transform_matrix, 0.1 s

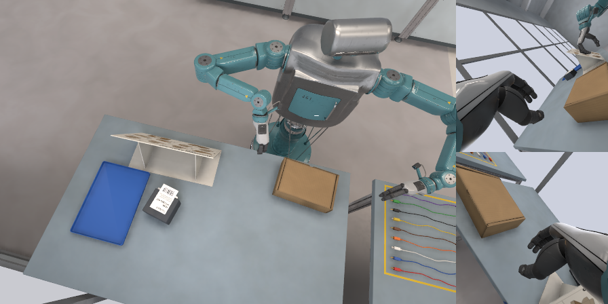R 409 -186 1013, 0 0 -100, 94 34 0, 40, tips 15 19 124, 21 75 125, 4 75 125. L 497 345 1056, 41 -58 -70, -40 58 -71, 30, tips 15 -24 124, 21 -69 125, 4 -69 125. Base. Camera 926 -214 2056, -39 -9 -92, -29 96 3
right matrix: -0.340 0.940 0.002 0.409 0.940 0.340 0.000 -0.186 -0.001 0.002 -1.000 1.013; gripper: 0.040; thumb: 0.015 0.019 0.124; index: 0.021 0.075 0.125; middle: 0.004 0.075 0.125
left matrix: -0.819 -0.399 0.412 0.497 -0.573 0.581 -0.577 0.345 -0.009 -0.709 -0.705 1.056; gripper: 0.030; thumb: 0.015 -0.024 0.124; index: 0.021 -0.069 0.125; middle: 0.004 -0.069 0.125
base: 0.000 0.000 0.000

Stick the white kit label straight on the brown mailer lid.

right matrix: -0.338 0.941 0.000 0.409 0.941 0.338 0.003 -0.187 0.003 0.001 -1.000 1.013; middle: 0.003 0.074 0.125
left matrix: -0.819 -0.399 0.412 0.498 -0.574 0.582 -0.576 0.343 -0.010 -0.708 -0.706 1.056; index: 0.021 -0.069 0.126
base: 0.017 -0.027 -0.100
